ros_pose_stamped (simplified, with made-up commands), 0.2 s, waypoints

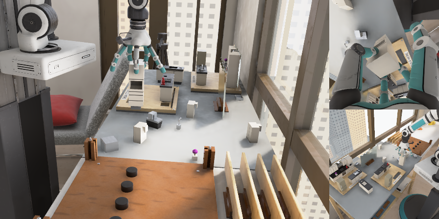R 390 140 192, -2 1 -100, -37 93 2, 51, tips 0 -34 146, 89 -29 145, 19 27 147, -20 27 146, -100 -32 140. Base. Camera 927 -975 518, -33 87 -37, 93 36 4
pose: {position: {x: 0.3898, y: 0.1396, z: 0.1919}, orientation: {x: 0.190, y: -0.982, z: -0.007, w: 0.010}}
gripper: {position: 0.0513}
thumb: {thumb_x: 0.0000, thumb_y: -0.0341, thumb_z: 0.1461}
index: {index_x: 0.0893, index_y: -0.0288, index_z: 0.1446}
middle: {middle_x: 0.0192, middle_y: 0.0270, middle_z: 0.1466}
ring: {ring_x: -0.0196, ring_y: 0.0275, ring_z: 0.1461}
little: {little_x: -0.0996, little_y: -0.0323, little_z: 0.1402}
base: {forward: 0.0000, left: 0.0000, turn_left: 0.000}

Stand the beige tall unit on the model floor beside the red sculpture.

pose: {position: {x: 0.4037, y: 0.1564, z: 0.2064}, orientation: {x: 0.071, y: -0.997, z: -0.009, w: 0.016}}
gripper: {position: 0.0363}
thumb: {thumb_x: 0.0000, thumb_y: -0.0235, thumb_z: 0.1423}
index: {index_x: 0.0895, index_y: -0.0288, index_z: 0.1446}
middle: {middle_x: 0.0142, middle_y: 0.0181, middle_z: 0.1433}
ring: {ring_x: -0.0154, ring_y: 0.0206, ring_z: 0.1435}
little: {little_x: -0.0999, little_y: -0.0324, little_z: 0.1401}
base: {forward: 0.0003, left: 0.0000, turn_left: 0.000}
